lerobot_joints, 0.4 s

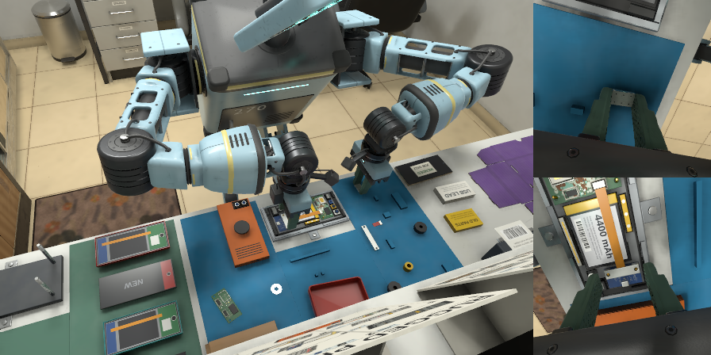R joints 131 23 -94 109 98 -87 -5, 440 -50 46, 0 0 -100, 100 2 0, 48. L joints 136 48 -106 131 95 -79 -6, 384 179 15, -1 -2 -100, -100 -4 1, 24. Torso joints 340. Base. Camera 882 -269 770, -60 22 -77, 30 95 4
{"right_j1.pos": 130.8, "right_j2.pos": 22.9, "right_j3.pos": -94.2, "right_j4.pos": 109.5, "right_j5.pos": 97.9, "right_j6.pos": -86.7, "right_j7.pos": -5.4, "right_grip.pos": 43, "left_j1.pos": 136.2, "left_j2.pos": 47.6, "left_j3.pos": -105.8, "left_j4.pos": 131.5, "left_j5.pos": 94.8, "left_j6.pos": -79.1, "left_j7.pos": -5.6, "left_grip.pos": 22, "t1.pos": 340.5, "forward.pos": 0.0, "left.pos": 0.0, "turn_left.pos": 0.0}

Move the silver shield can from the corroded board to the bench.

{"right_j1.pos": 130.7, "right_j2.pos": 23.0, "right_j3.pos": -94.2, "right_j4.pos": 109.7, "right_j5.pos": 97.7, "right_j6.pos": -86.6, "right_j7.pos": -5.3, "right_grip.pos": 43, "left_j1.pos": 136.7, "left_j2.pos": 47.6, "left_j3.pos": -106.3, "left_j4.pos": 131.5, "left_j5.pos": 94.8, "left_j6.pos": -78.7, "left_j7.pos": -5.6, "left_grip.pos": 13, "t1.pos": 338.0, "forward.pos": 0.1, "left.pos": 0.3, "turn_left.pos": 0.0}
